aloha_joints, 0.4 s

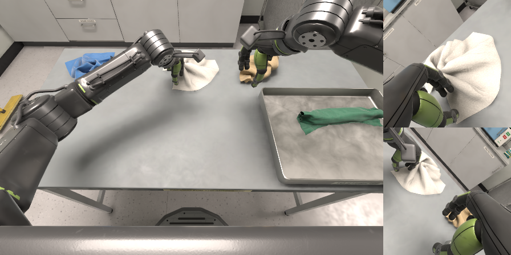R joints 85 51 -75 120 63 -79 54, 476 -155 982, 0 0 -100, 97 25 0, 51, tips 15 14 124, 23 79 125, 6 79 125, -10 40 66, -21 39 60. L joints 62 20 -64 84 34 -74 48, 601 51 855, 3 -1 -100, -99 15 -3, 29, tips 15 -25 125, 24 -69 126, 6 -69 125, -9 -40 66, -21 -39 60. Torso joints 374. Base. Head 0 58. Camera 92 -1 1328, 53 0 -85, 0 -100 0
[1.086, 0.351, -1.113, 1.472, 0.596, -1.299, 0.830, 0.30, 0.015, -0.025, 0.125, 0.024, -0.069, 0.126, 0.006, -0.069, 0.125, -0.009, -0.040, 0.066, -0.021, -0.039, 0.060, 1.483, 0.897, -1.301, 2.097, 1.100, -1.383, 0.943, 0.53, 0.015, 0.014, 0.124, 0.023, 0.079, 0.125, 0.006, 0.079, 0.125, -0.010, 0.040, 0.066, -0.021, 0.039, 0.060, 0.374, 0.000, 0.000, 0.000, 0.000, 1.013]

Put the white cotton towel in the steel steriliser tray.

[1.060, 0.351, -1.120, 1.451, 0.577, -1.263, 0.827, 0.30, 0.015, -0.025, 0.125, 0.024, -0.069, 0.126, 0.006, -0.069, 0.125, -0.009, -0.040, 0.066, -0.021, -0.039, 0.059, 1.483, 0.897, -1.301, 2.097, 1.100, -1.383, 0.943, 0.52, 0.015, 0.014, 0.124, 0.023, 0.080, 0.125, 0.006, 0.079, 0.126, -0.010, 0.040, 0.066, -0.021, 0.039, 0.060, 0.374, 0.000, 0.000, 0.000, 0.000, 1.012]
